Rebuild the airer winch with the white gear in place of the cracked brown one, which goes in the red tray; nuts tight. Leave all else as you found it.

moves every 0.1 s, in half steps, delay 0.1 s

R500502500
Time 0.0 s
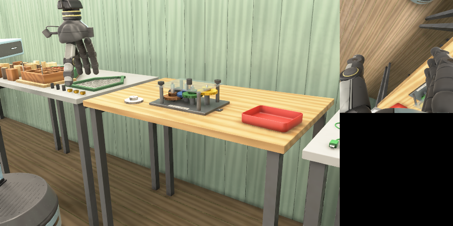C518 R421543518500600500508500600152t500408676i530590678m500590678r470590678e344400558

B501500498
B502500492
B505500484
B508500476
R499502498 B511500468
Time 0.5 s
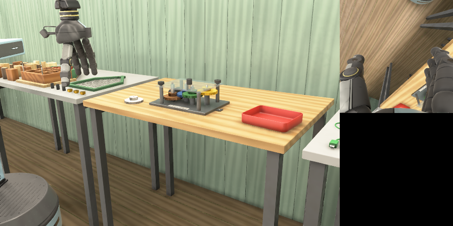C518 R420543512500600500512500599152t500408676i530590678m500590678r470590678e343400555

B513500460
B515499453
R499502498 B517499447
B519499441
R499502498 B521499436
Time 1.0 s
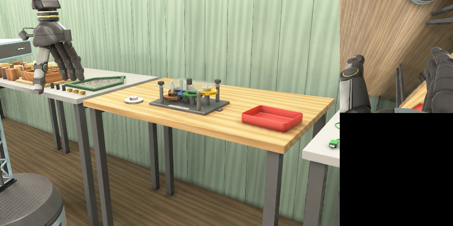C518 R409543485500600500528500596152t500408676i530590678m500590678r470590678e341400541

B523498430
B525498425
B526498422
B526498421
R499502498 B526498418
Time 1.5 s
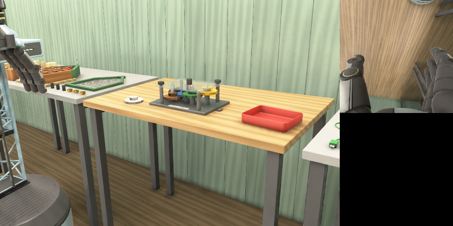C518 R384543449500600500553500585152t500408676i530590678m500590678r470590678e333400521

B527498417
B527498417
B527498417
B527498418
R498502501 B526498420
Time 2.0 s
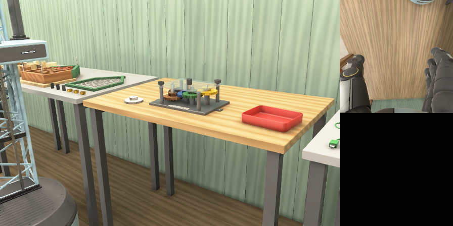C518 R345543417500600500575500566152t500408676i530590678m500590678r470590678e318400501

B525498423
B524498427
B523498432
B521498437
R503502501 B519498443
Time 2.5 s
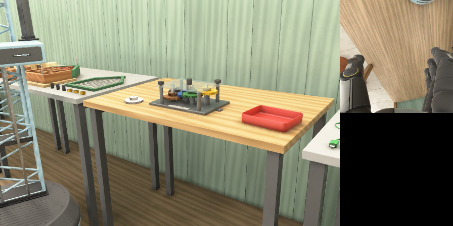C518 R306543401500600500589500545152t500408676i530590678m500590678r470590678e301400488

B517499449
B514499456
B512499462
B510499469
B507499477
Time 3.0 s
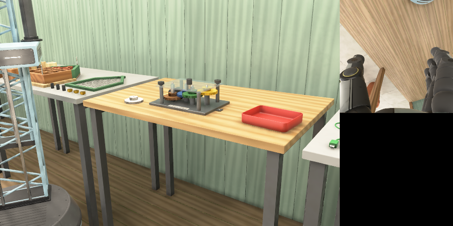C518 R283543396500600500595500531152t500408676i530590678m500590678r470590678e291400484

R503502501 B504499486
R506500501 B502499494
B505499504
R502502499 B513499515
B523500528
